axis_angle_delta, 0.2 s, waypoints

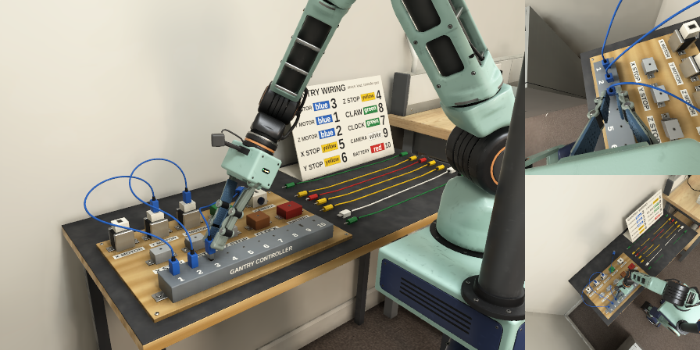R 360 315 88, -2 55 -84, 100 2 -1, 16. Base. Camera -309 676 514, 76 -53 -37, -58 -82 -1

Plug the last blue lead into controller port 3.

position: 0.0 0.0 -0.6; rotation: -0.16 -0.65 -0.74 0.1; gripper: 0.0
base: 0.0 0.0 0.0
